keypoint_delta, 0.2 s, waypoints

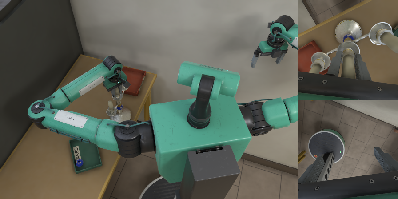R 520 976 919, 0 100 0, 98 0 17, 110. L -180 1189 917, -1 100 1, -81 0 -58, 28. Base. Camera 2207, -1 81 59, 100 1 0

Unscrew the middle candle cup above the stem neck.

R500500500 L498500500534500509474499490 B500500499
